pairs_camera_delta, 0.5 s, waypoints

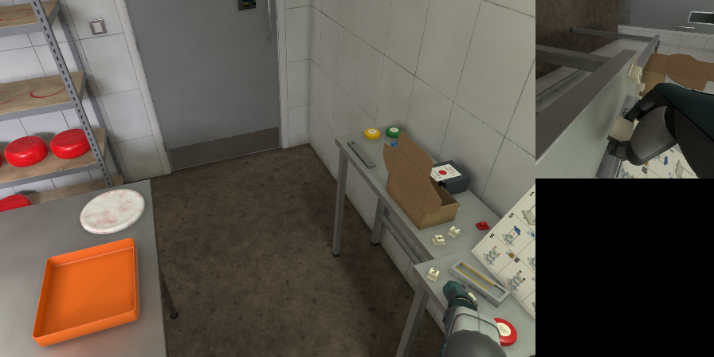R 591 353 1134, 80 30 52, -28 -59 76, 11, tips 15 28 124, 15 65 124, 7 44 65. Base. Camera 1896, -6 -78 -63

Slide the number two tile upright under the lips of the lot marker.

position x=-3 y=+5 z=+5 rotation rx=+0.0 ry=-0.1 rz=-0.2 grip=-11 thumb thumb_x=+0 thumb_y=+3 thumb_z=-1 index index_x=+0 index_y=-3 index_z=+0 middle middle_x=+0 middle_y=+0 middle_z=+2 | base forward=+0 left=+0 turn_left=+0.0
